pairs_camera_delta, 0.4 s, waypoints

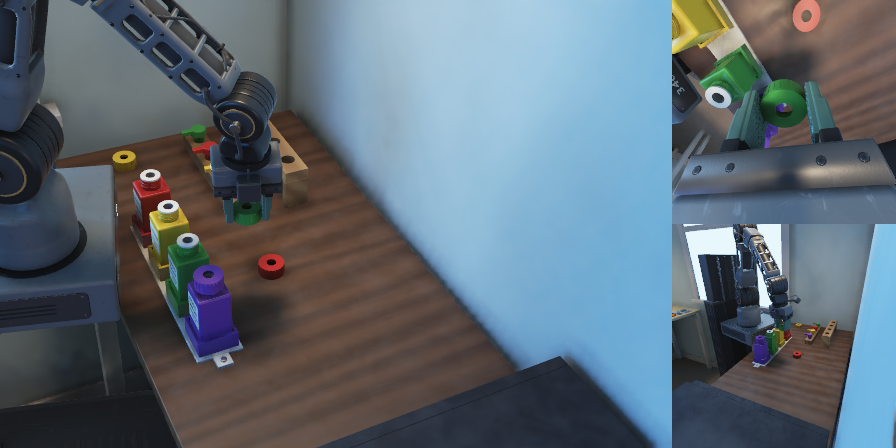R -130 -24 1300, -6 68 73, 99 -7 15, 41. Base. Camera 1728, 5 -79 -62

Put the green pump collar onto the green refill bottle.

position x=+1 y=+0 z=+0 rotation rx=+0.0 ry=+0.1 rz=+0.0 grip=-4 | base forward=-12 left=+0 turn_left=+0.0
